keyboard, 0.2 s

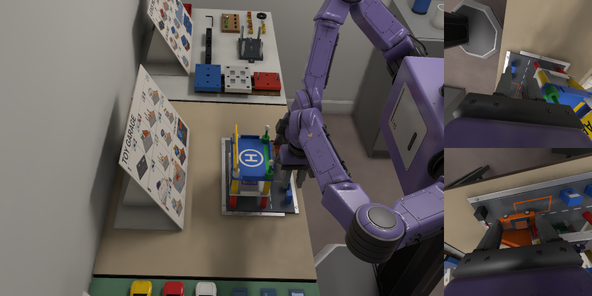R 237 993 1025, -25 97 1, -1 1 -100, 68. L 246 929 838, -1 100 0, -100 -1 -7, 28. Base. Camera 1058, 4 69 72, 100 -6 0

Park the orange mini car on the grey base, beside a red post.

R> a3 f12 s21 x10 L> a16 r5 s45 q7
